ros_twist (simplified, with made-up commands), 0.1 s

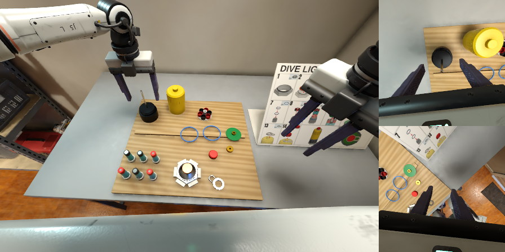R 301 -265 1025, 0 0 -100, -87 -50 0, 49. L 561 160 932, 0 1 -100, 0 -100 -1, 96. Base. Head -2 55. Camera 142 -3 1323, 57 -2 -82, -4 -100 0

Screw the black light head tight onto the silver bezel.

right_twist: {linear: {x: 0.000, y: 0.000, z: 0.000}, angular: {x: 0.00, y: 0.00, z: 0.00}}
right_gripper: {position: 0.049}
left_twist: {linear: {x: 0.001, y: 0.001, z: -0.169}, angular: {x: 0.00, y: 0.00, z: 0.00}}
left_gripper: {position: 0.096}
cmd_vel: {linear: {x: 0.000, y: 0.000}, angular: {z: 0.00}}
head: {pan: 0.00, tilt: 0.00}
